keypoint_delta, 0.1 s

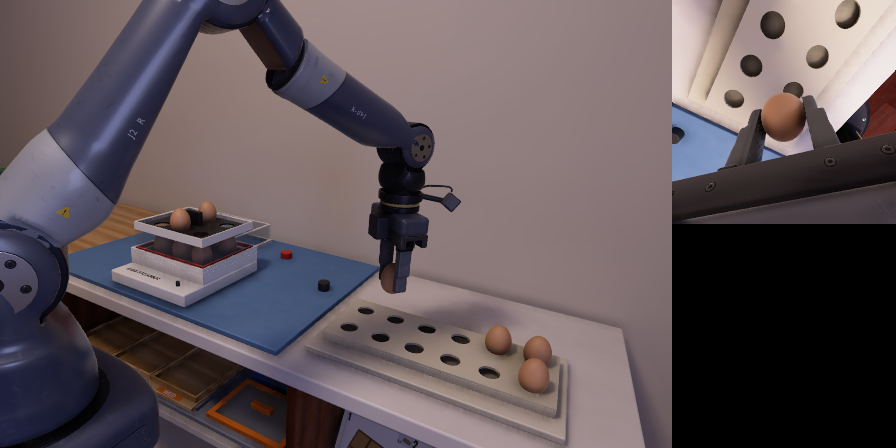R 111 296 667, 0 100 -1, 36 -1 -93, 40. Base. Camera 426, 2 29 96, 100 -6 0

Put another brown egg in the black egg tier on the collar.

R449485534502499496497500507 B500500500
